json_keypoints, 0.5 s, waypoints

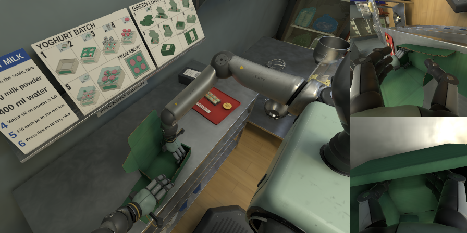R 521 -35 20, -1 0 -100, -100 -2 1, 76, tips 0 -47 145, 23 47 146, 0 47 146, -23 47 146. L 399 161 150, 1 -83 -56, 14 55 -82, 71, tips 0 45 145, 23 -44 147, 0 -43 147, -23 -44 147. Base. Camera 174 314 886, 44 -49 -76, -77 -63 -4
{"right": {"points": [522.4, -35.0, 139.6, 569.6, -34.3, 19.2, 473.3, -36.0, 20.0], "thumb": [0.0, -47.0, 144.6], "index": [23.0, 46.8, 146.2], "middle": [0.0, 47.0, 146.2], "ring": [-23.0, 46.9, 146.1]}, "left": {"points": [398.1, 260.6, 216.2, 405.6, 185.9, 112.1, 393.2, 135.8, 187.0], "thumb": [0.0, 45.3, 145.0], "index": [23.0, -43.9, 146.8], "middle": [0.0, -43.4, 147.0], "ring": [-23.0, -43.8, 146.9]}, "base": [0.0, 0.0, 0.000]}

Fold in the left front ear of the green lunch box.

{"right": {"points": [519.7, -36.0, 123.6, 568.5, -35.7, 3.7, 471.3, -37.1, 3.5], "thumb": [0.0, -51.0, 145.0], "index": [23.0, 45.3, 147.7], "middle": [0.0, 46.2, 146.8], "ring": [-23.0, 44.8, 148.2]}, "left": {"points": [384.9, 254.0, 186.4, 393.3, 180.1, 81.6, 390.0, 128.9, 157.6], "thumb": [0.0, 45.7, 145.0], "index": [23.0, -43.8, 146.7], "middle": [0.0, -43.8, 147.0], "ring": [-23.0, -44.8, 146.9]}, "base": [0.0, 0.1, 0.000]}
